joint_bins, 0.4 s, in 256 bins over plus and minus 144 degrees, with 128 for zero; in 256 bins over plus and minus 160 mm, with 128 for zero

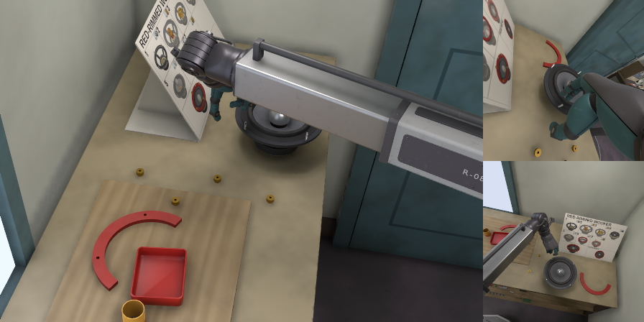R joints 9 88 279 -34 -99 106, 765 -216 151, 1 2 -100, -45 -89 -2, 57, tips 15 12 122, 24 84 123, 6 84 122, -9 32 78, -18 32 70. Torso joints 703. Base. Camera 383 818 1059, 23 -68 -70, -92 -37 7

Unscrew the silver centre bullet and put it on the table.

135 128 135 132 118 145 158 128 128 128 128 128 128 128 128 128 128 128 128 128 128 128 128 128 128 128
